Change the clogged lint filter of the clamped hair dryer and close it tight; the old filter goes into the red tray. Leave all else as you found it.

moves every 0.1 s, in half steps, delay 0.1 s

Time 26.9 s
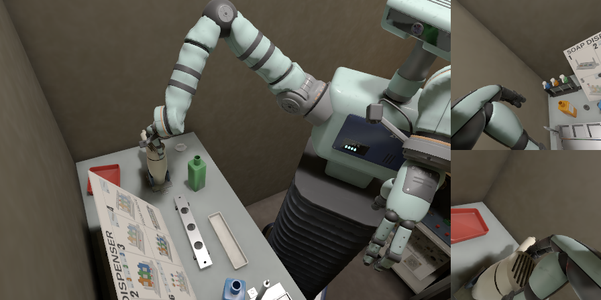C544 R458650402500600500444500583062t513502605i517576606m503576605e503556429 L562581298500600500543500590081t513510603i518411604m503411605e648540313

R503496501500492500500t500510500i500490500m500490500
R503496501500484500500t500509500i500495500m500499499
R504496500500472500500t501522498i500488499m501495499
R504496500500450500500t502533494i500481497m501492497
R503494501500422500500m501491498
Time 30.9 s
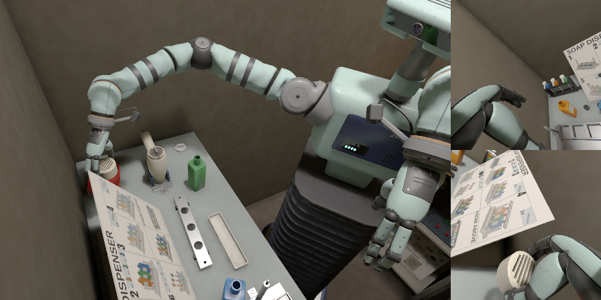C544 R427649369500600500466500406052t512506604i517571605m504571605e490586435 L562581298500600500543500590081t513510603i518411604m503411605e648540313

R489598485
R499604498
R503604503
R505596502
R504582500
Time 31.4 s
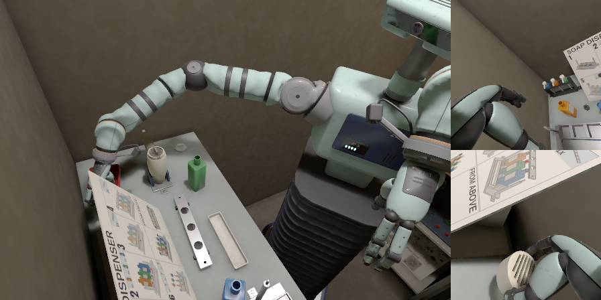C544 R426674368499600500463500407052t512506604i517571605m504571605e487602430 L562581298500600500543500590081t513510603i518411604m503411605e648540313

R504562500
R503542501
R503522501
hold
hold
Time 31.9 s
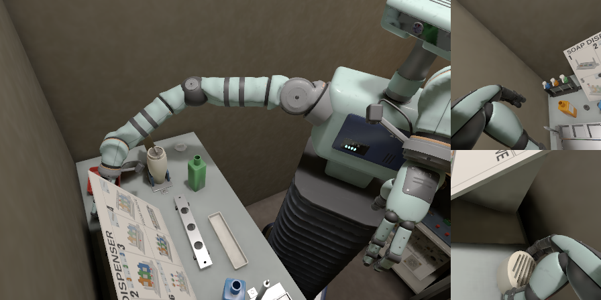C544 R426685368499600500463500407052t512506604i517571605m504571605e488610427 L562581298500600500543500590081t513510603i518411604m503411605e648540313

hold
R504498500t501517498i499489499m500494499
Rt500501500i500499500m500499500
R503500501t500499500i500501500m500501500
Rt500499500i500502500m500502500
Rt500499500i500502500m500503500
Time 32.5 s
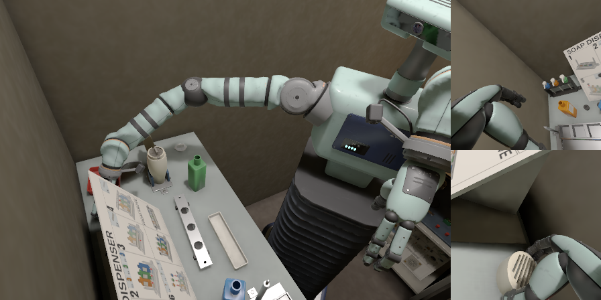C544 R426686368499600500463500407056t512503604i518572605m503571605e488610427 L562581298500600500543500590081t513510603i518411604m503411605e648540313

R503492501t500498500i500503500m500503500
R503484501t500492500i500508500m500508500
R503474501t500494500
R504462500t500497500i500504500m500505500
R504456500
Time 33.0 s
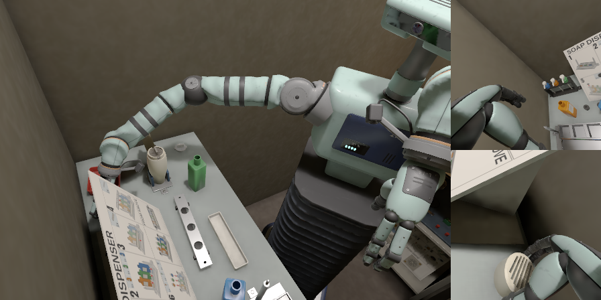C544 R426683368499600500463500407071t512497604i518581605m503580605e487607428 L562581298500600500543500590081t513510603i518411604m503411605e648540313

R505470502
hold
R503496501
Rt501501500
R503492501t501504500i500497500m500497500
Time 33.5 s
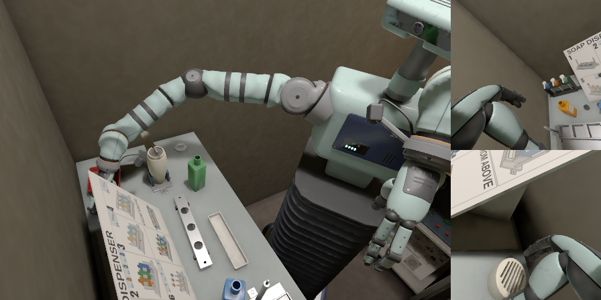C544 R426678368499600500463500407070t512498604i518580605m503580605e487604429 L562581298500600500543500590081t513510603i518411604m503411605e648540313

R504474500500502500500t500509500i500492500m500491500
R505452502500506500500t500513500i500488500m500488500
R503426503500510500500t500513500i500488500m500488500
R503406501500512500500t500512500i500488500m500488500
R506394504500514500500t500511500i500488500m500488500
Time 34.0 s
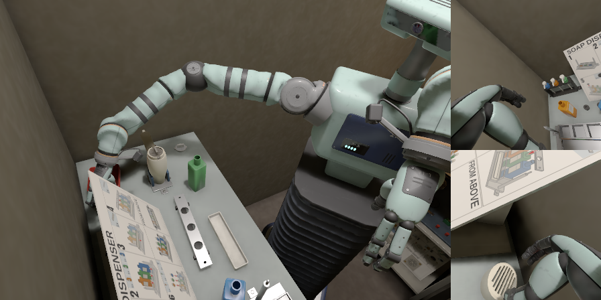C544 R426663368499600500457500410041t513513604i518566605m503566605e488594432 L562581298500600500543500590081t513510603i518411604m503411605e648540313

R511394510500518500500t500510500i500489500m500489500
R528406527499524498500t500508500i500494500m500495500
R543424542499528498500t500503500i500496500m500496500
R540454539499522498500i500499500m500499500
R528482527499512498500t500504499i500495499m500497499
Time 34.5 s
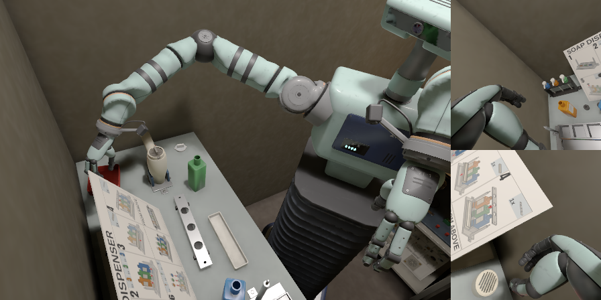C544 R432643374499600500440499420021t513522605i518556606m503556605e496574443 L562581298500600500543500590081t513510603i518411604m503411605e648540313

R517496518502508499500t500501500i500499500m500499500
R516498515502506499500t500504499i500497499m500498499
R517494523499508498500t500500501i500501500m500501500
R517490527497508499500i500501500e521456493
R521494517500506500500m500501501e519446469
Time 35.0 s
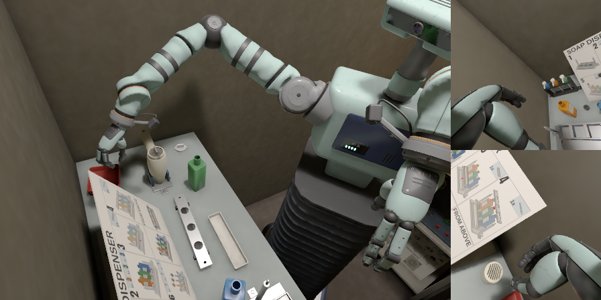C544 R436641381499600499433499426017t513524605i518554605m503555605e500567445 L562581298500600500543500590081t513510603i518411604m503411605e648540313

R524498509502506499500e514456469
R524498513500508500500e515468484
R537498538500516500500e531448486
R560498563501526497500
R570494576499530498500
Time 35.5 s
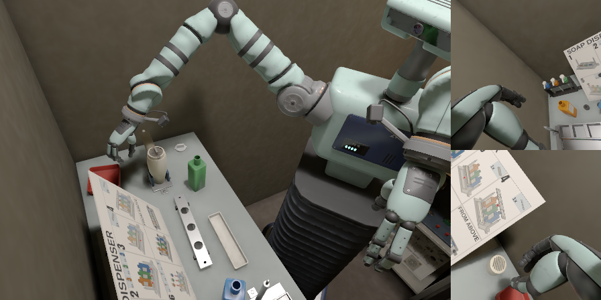C544 R444642387499600500426500433018t513524605i518554605m503555606e509551438 L562581298500600500543500590081t513510603i518411604m503411605e648540313

R570496576500530500500
R556496560502524499500
R538498540501516497500
R521498521501508497500
hold
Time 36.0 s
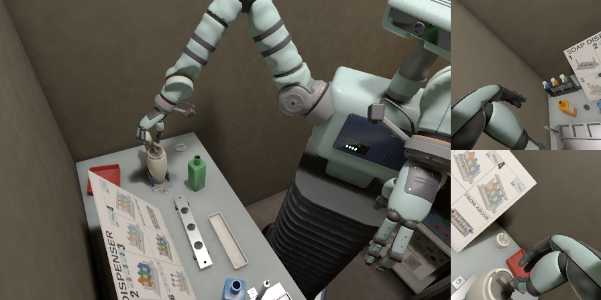C544 R458641402500600500413500451018t513524605i518554605m503555606e519541436 L562581298500600500543500590081t513510603i518411604m503411605e647540313

hold
R503496501500500500500
hold
R504506500
R503518501
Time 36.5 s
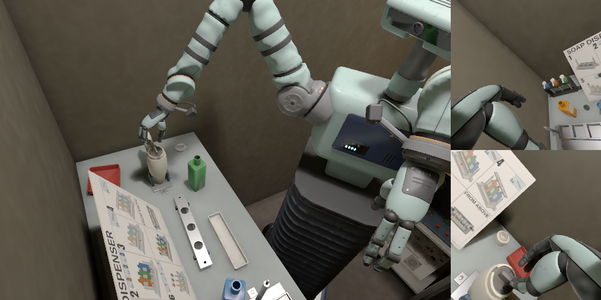C544 R458642402500600500413500451018t513524605i518554605m503555606e518541435 L562581298500600500543500590081t513510603i518411604m503411605e648540313

R501524502e479518503
R501526502e478520506
R503526501e479520503
R504522500e483516501
R505512502
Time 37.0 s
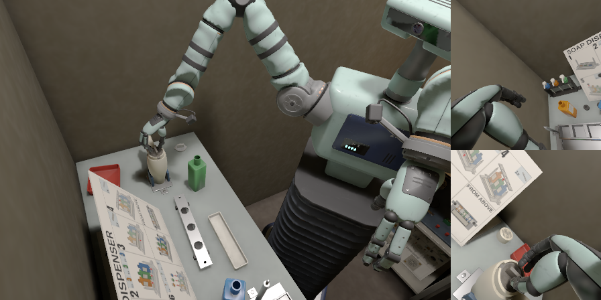C544 R458650402500600500413500451018t513524605i518554605m503555606e513546436 L562581298500600500543500590081t513510603i518411604m503411605e648541313

hold
hold
Rt500504499i500499500m500498499
Rt500507499i500496500m500494499
Rm500495500
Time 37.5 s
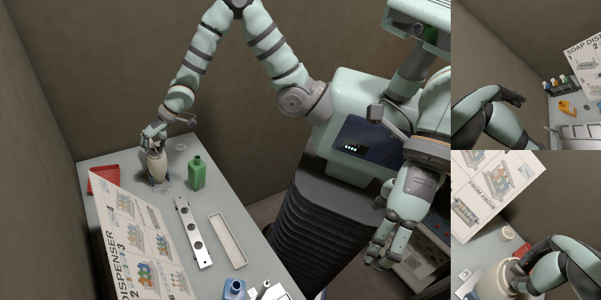C544 R458651402500600500413500451014t513527605i518553605m503553605e513546436 L562581298500600500543500590081t513510603i518411604m503411605e648540313

Ri500496500m500496500
Rt500503500i500496500m500496500
R503496501t500503500i500496500m500495500
Ri500495500m500495500
Rt500499500i500495500m500497500
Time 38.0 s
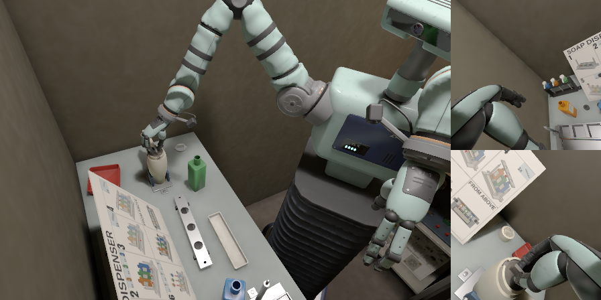C544 R458651402500600500413500451004t513531605i518548606m503547606e513546436 L562581298500600500543500590081t513510603i518411604m503411605e648541313

Rt500505499i500497499m500499499
Rt501511496i499495497m500498498
Rt502518493i499492495m501496497
R503480501t502516493
R498460501i500490496m501494497
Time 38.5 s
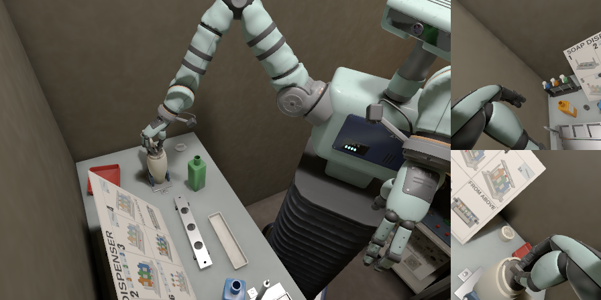C544 R458648402500600500413500451001t513534604i517547605m504547605e514545436 L562581298500600500543500590081t513510603i518411604m503411605e648541313

R472454497500494500500t501514495
R437460492500486500500
R409476489500482500500e461542516
R396490488500478500500e445560510
R393498487499478503500
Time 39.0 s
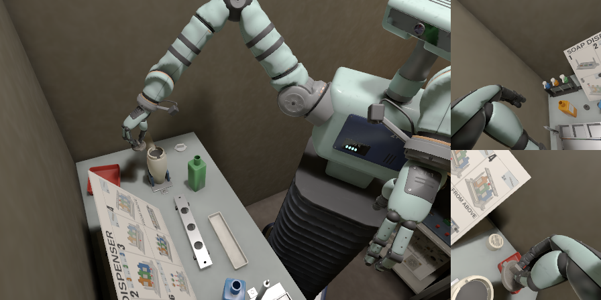C544 R439642400501600501420501440001t513533604i519546605m504547605e508552440 L562581298500600500543500590081t513510603i518411604m503411605e647541313

R394498485499478503500
R403510485499478503500
R409528489499480503500
R432560500499488503500e450662516
R458590508500498504500e471626494
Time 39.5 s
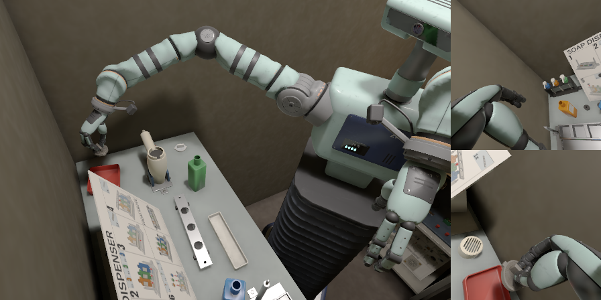C544 R413652397501600500432501426001t513533604i519546605m504547605e493586443 L562581298500600500543500590081t513510603i518411604m503411605e648540313

R482598495500498504500
R498596496
R505576497
R506552499t502515494
R504524500
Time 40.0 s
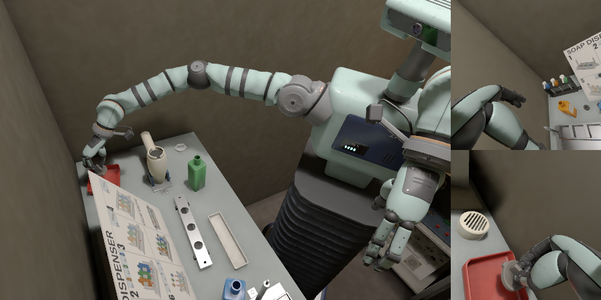C544 R411673396500600500433500426001t513533604i519546605m504547605e490604440 L562581298500600500543500590081t513510603i518411604m503411605e648541313

R503506501
hold
hold
R503506503
R504520505
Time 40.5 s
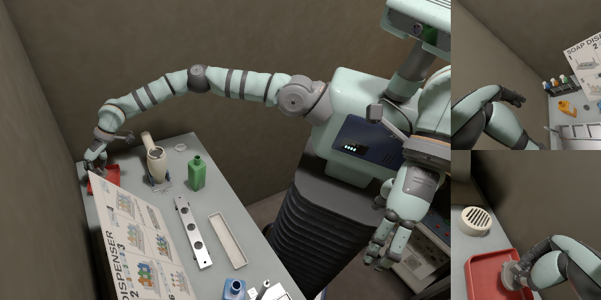C544 R411675397500600500433500426001t513533604i519546605m504547605e490606439 L562581298500600500543500590081t513510603i518411604m503411605e648541313

R504528505
R503530505
R502528504
R503520503
R503508503
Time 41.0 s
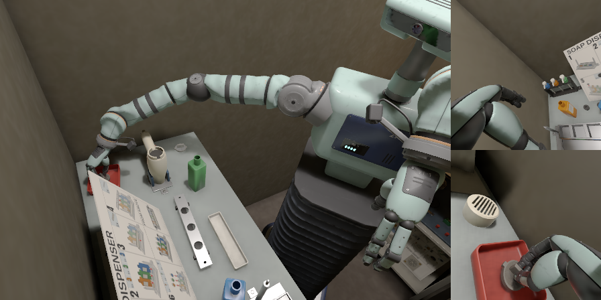C544 R411683398500600500433500426001t513533604i519546605m504547605e490613437 L562581298500600500543500590081t513510603i518411604m503411605e648541313

hold
hold
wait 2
R503496501t502512495i499493497m500495498
R503498501t501504498i500498499m500498499
Rt500499500i500501500m500501500
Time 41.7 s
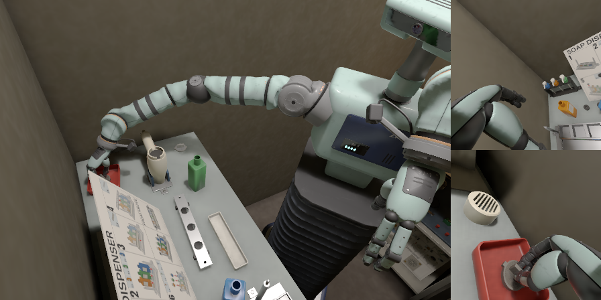C544 R411684398500600500433500426002t514533604i519547605m504547605e490614436 L562581298500600500543500590081t513510603i518411604m503411605e648541313

R505498502t500499500i500501500
R505496502t500498500i500502500m500502500
R503490501t500498500i500502500m500503500
R504472500t500494500i500506500m500506500
R504452500t499491500i500508500m500508500
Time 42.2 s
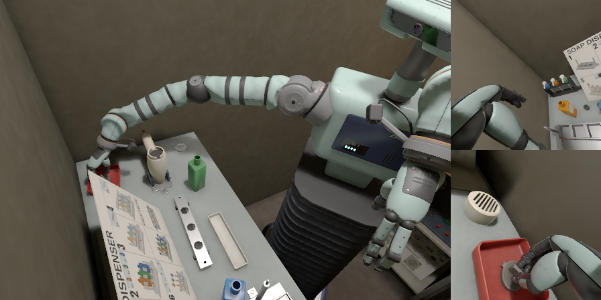C544 R411682398500600500433500426009t513529604i519550605m504551605e490612437 L562581298500600500543500590081t513510603i518411604m503411605e648541313

R504424500i499507500m500507500
R506402504
R514394511500508500500m499502500
R527396521500518500500i500501500
R548420533497534499500
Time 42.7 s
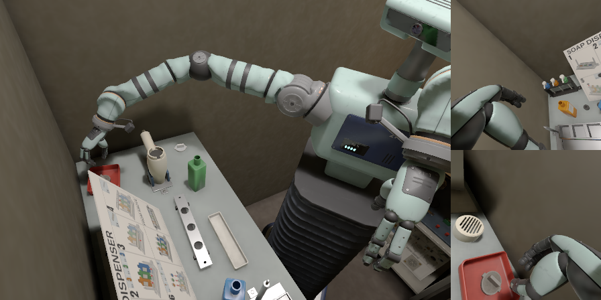C544 R414656401499600500426499433024t512521604i518557605m503558605e492589444 L562581298500600500543500590081t513510603i518411604m503411605e648541313

R569450545499548498500
R579476558501560497500
R580488569499566498500
R581496571499566498500
R579498572501564497500e537440450
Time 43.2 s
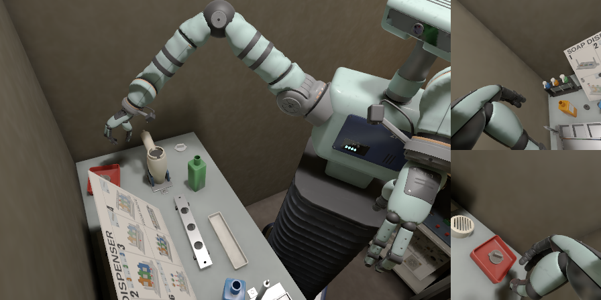C544 R435652416499600499401499484024t512521604i518558605m503558605e504555433 L562581298500600500543500590081t513510603i518411604m503411605e648541313

R580496569501564497500e531452457
R580496569502566499500e530462464
R582496568502564499500e525470473
R581498566502564499500e524476485
R580500564502564499500e519482498
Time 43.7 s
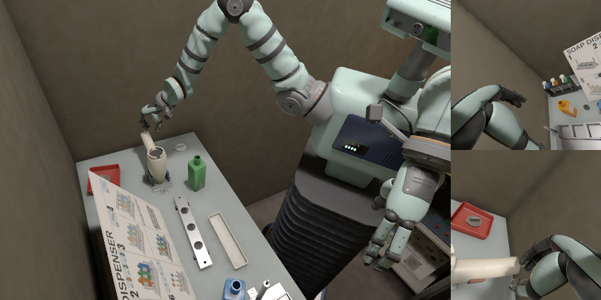C544 R456652434499600500410499543024t512521604i518558605m503558605e513544427 L562581298500600500543500590081t513510603i518411604m503411605e648540313

R581506566501564497500e513490514
R574530561501560497500e494512540
R564556552501550497500e472538559
R540570534501532497500e460556558
R518570516500514500500e459566554
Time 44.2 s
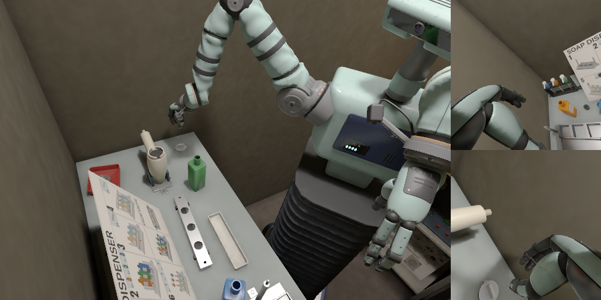C544 R471664447500600500436500577024t512521604i518558605m503558605e510549438 L562581298500600500543500590081t513510603i518411604m503411605e648540313

R510564507500506500500e470570564
R505552502e482566566
R505538497e487556548
R505518497e493532523
hold
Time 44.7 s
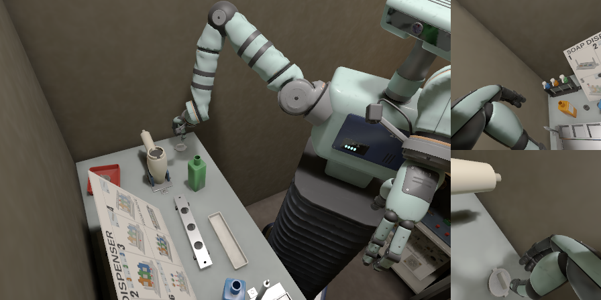C544 R471676447500600500437500578024t512521604i518558605m503558605e505564451 L562581298500600500543500590081t513510603i518411604m503411605e648540313

R503498501
hold
R501500502
R503510501e497518512
R503520501e497532521
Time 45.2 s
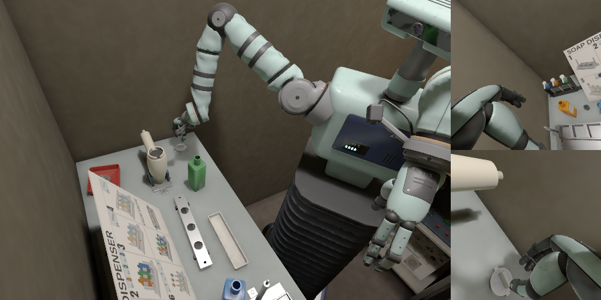C544 R471677447500600500437500578024t512521604i518558605m503558605e505566453 L562581298500600500543500590081t513510603i518411604m503411605e648540313

R503526501e495538522
R503528501e494540520
R502526499e497536517
R504520498e498530510
R504508500e497516503
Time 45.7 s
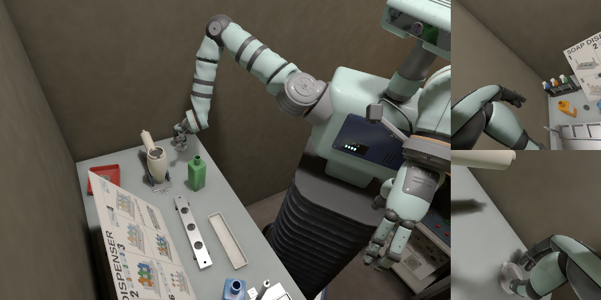C544 R471685447500600500437500578024t512521604i518558605m503558605e504575457 L562581298500600500543500590081t513510603i518411604m503411605e648541313

Re499504503
R503496501
hold
Rt500503500i500498500m500497500
Rt500504500i500496500m500495500
Rt500504500
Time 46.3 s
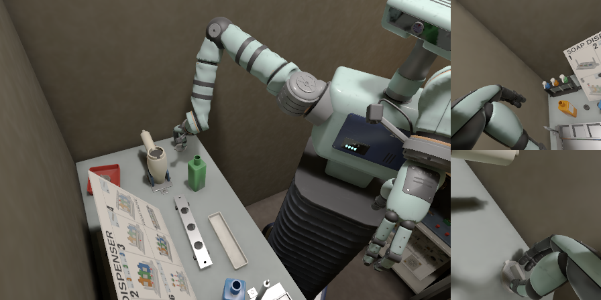C544 R471685447500600500437500578020t513523604i518556605m503555605e504576458 L562581298500600500543500590081t513510603i518411604m503411605e648540313

Rt500504500i500496500m500495500
Ri500496500m500495500
Rt500503500i500496500m500495500
Rt500503500i500496500m500495500
Rt500503500i500496500m500495500
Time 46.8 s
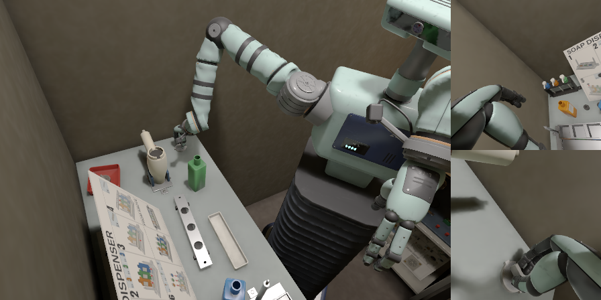C544 R471685447500600500437500578009t513528604i518550605m503548605e504576458 L562581298500600500543500590081t513510603i518411604m503411605e648540313

Rt500504500i500496500m500495500
Rt500504500i500496500m500495500
Rt500501500i500495500
Rt500503499i500498499m500499499
Rt501510497i499495498m501497498
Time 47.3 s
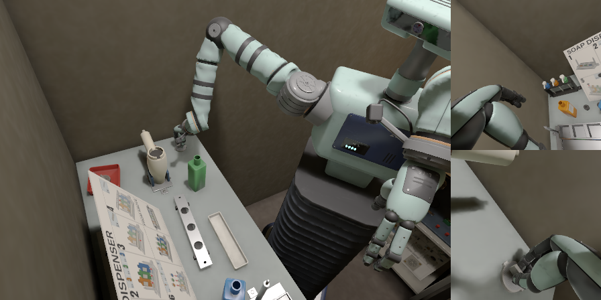C544 R471685447500600500437500578003t513529605i518546606m503544606e504576458 L562581298500600500543500590081t513510603i518411604m503411605e648540313

Rt502517494i499492496m501496497
R503494501m501495497
R503480501t501516494i499490496m500494497
R503466503m500493497e521484517
R503462501
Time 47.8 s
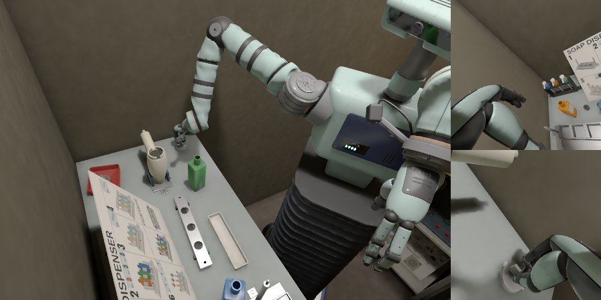C544 R471682447500600500437500578001t513531604i517546605m503544605e507574460 L562581298500600500543500590081t513510603i518411604m503411605e648540313

R503468501
R503480501
hold
hold
hold
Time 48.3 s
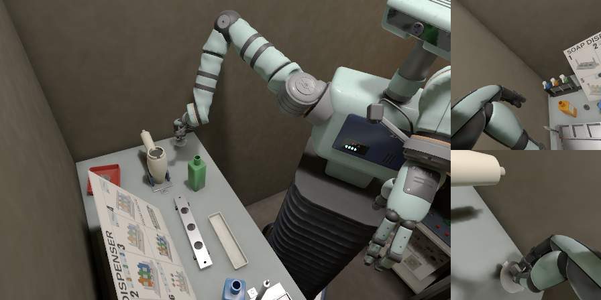C544 R471677447500600500437500578001t513531604i517546605m503544605e510572463 L562581298500600500543500590081t513510603i518411604m503411605e648541313

hold
R502494499500498500500
R498480492500490500500
R494464483500480500500
R488446470500470500500
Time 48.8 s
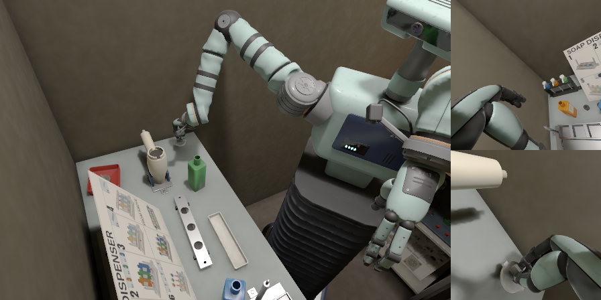C544 R470674445500600500431500572001t513531604i517546605m503544605e512571465 L562581298500600500543500590081t513510603i518411604m503411605e648541313

R482432462501460502500
R480424456501456502500e544484528
R479420455498454501500e545484526
R480422452498452501500e539488522
R481426449499448503500e532492516
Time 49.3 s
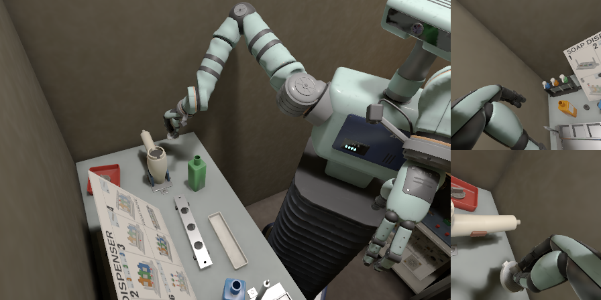C544 R465656434500600500410500543001t513531604i517546605m503544605e523566471 L562581298500600500543500590081t513510603i518411604m503411605e648540313

R482438447499444503500e523494512
R486452445500442500500e511498506
R489464441498440501500e501502502
R491474442498440501500e495504498
R494482443498440501500e489504494
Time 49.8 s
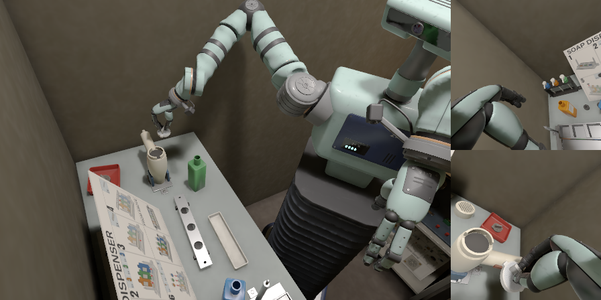C544 R460643419499600500400499491001t513531604i517546605m503544605e526565472 L562581298500600500543500590081t513510603i518411604m503411605e648540313

R495488441498440501500e480504489
R496490443498442501500e474504486
R495494445496444502500e473506484
R496506462496462502500e475510485
R499518483498480501500
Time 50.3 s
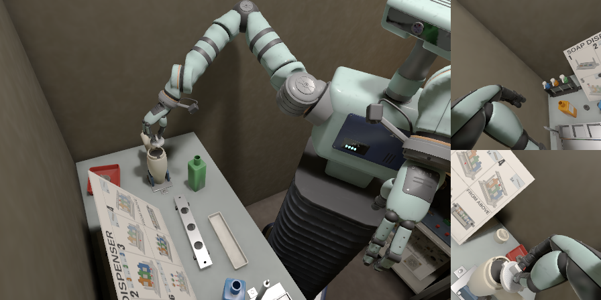C544 R458642403499600499420498440001t513531604i517546605m503544605e520567469 L562581298500600500543500590081t513510603i518411604m503411605e648541313

R504514494
hold
hold
hold
hold
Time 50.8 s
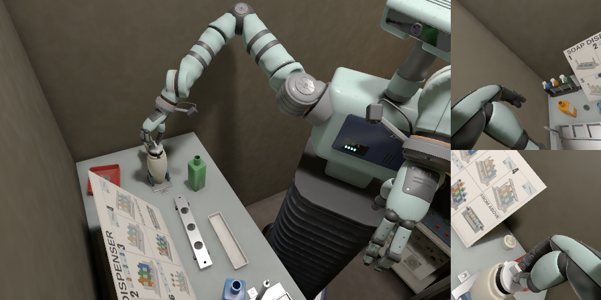C544 R458644402499600498422498437001t513531604i517546605m503544605e519567468 L562581298500600500543500590081t513510603i518411604m503411605e648541313

R502500499501500502500
R502504499
R503506501499502503500
R503506501
R503506501
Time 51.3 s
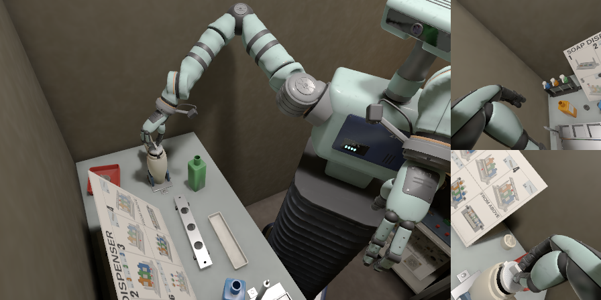C544 R458646402497600498422497438001t513531604i517546605m503544605e518568468 L562581298500600500543500590081t513510603i518411604m503411605e648541313

R503506501
R503506501
R503506501
R503506501
R503506501t500516494i500491497
